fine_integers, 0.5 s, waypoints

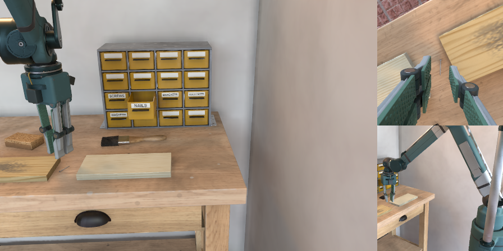R 852 117 82, 0 0 -100, 45 89 0, 32. Camera -25 -220 480, 93 -3 -37, -4 -100 -1
85204,11743,8159,7304,30513,-51,3199

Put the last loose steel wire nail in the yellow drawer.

86863,10946,5038,7318,30586,-58,1499
